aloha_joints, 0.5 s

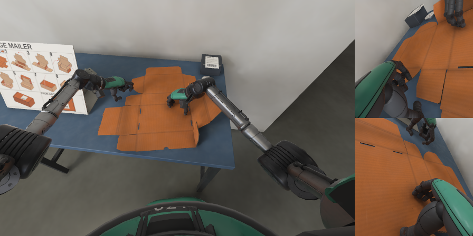R joints 35 17 -35 80 44 -62 -22, 546 -50 17, 1 1 -100, 65 76 1, 74, tips 15 2 124, 21 90 125, 4 90 125, -12 91 122, -28 92 108. L joints 53 24 -35 42 85 -54 -66, 651 208 28, 13 -16 -98, -62 76 -20, 31, tips 15 -15 107, 16 -79 109, 6 -44 75, -10 -41 66, -21 -39 59. Torso joints 304. Base. Head -5 50. Camera 103 -6 550, 59 -6 -81, -9 -100 1
[0.924, 0.419, -0.619, 0.730, 1.485, -0.940, -1.144, 0.32, 0.015, -0.015, 0.107, 0.016, -0.079, 0.109, 0.006, -0.044, 0.075, -0.010, -0.041, 0.066, -0.021, -0.039, 0.059, 0.604, 0.297, -0.614, 1.398, 0.760, -1.081, -0.389, 0.77, 0.015, 0.002, 0.124, 0.021, 0.090, 0.125, 0.004, 0.090, 0.125, -0.012, 0.091, 0.122, -0.028, 0.092, 0.108, 0.304, 0.000, 0.000, 0.000, -0.088, 0.874]

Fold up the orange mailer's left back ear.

[0.941, 0.402, -0.617, 0.688, 1.489, -0.943, -1.167, 0.33, 0.015, -0.015, 0.107, 0.015, -0.079, 0.109, 0.006, -0.044, 0.075, -0.010, -0.041, 0.066, -0.021, -0.039, 0.059, 0.595, 0.291, -0.617, 1.362, 0.764, -1.051, -0.412, 0.61, 0.016, 0.006, 0.125, 0.021, 0.090, 0.125, 0.004, 0.090, 0.125, -0.012, 0.090, 0.122, -0.028, 0.092, 0.108, 0.303, 0.000, 0.000, 0.000, -0.086, 0.874]
